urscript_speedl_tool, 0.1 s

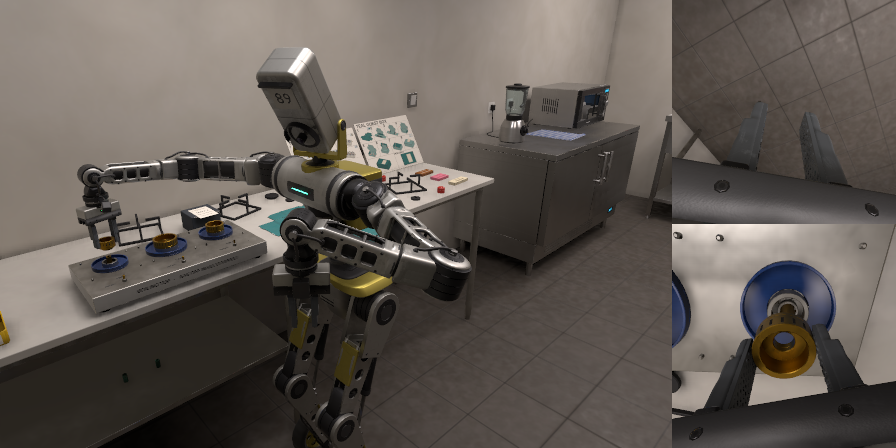R -723 562 1299, 0 100 0, -55 0 -83, 49. L -80 540 811, 0 100 0, 100 0 2, 30. Base. Camera 702, -1 37 93, 100 3 0

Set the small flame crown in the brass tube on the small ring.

speedl(in_tool([0.016, 0.024, 0.075, 0.00, 0.00, 0.00]), a=5) # right
rq_move(165) # right
speedl(in_tool([0.000, 0.000, 0.000, 0.00, 0.00, 0.00]), a=5) # left
rq_move(186) # left
set_base([0.000, 0.000, 0.00])
